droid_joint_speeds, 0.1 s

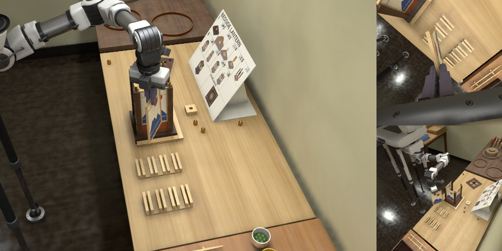R joints -12 105 78 86 77 103 45, 699 -295 362, 2 1 -100, 84 -54 1, 4. Torso joints 662. Base. Camera 545 -1330 1275, 18 69 -70, 97 -24 2

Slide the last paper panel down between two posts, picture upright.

[-0.39, 0.19, -0.36, 0.09, -0.13, 0.29, 0.96, 1.00, 0.000, 0.000, 0.000, 0.00]
